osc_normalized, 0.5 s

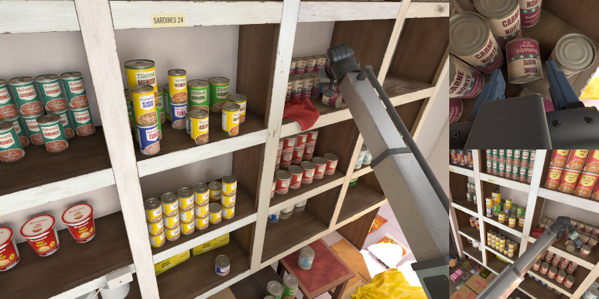R 407 -922 1302, -8 -71 -70, -99 1 11, 59. Camera 545 188 1635, 21 -83 -52, -96 -26 3

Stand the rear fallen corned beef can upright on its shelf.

[-0.014, -0.035, -0.123, 0.005, -0.009, 0.001, -0.26]
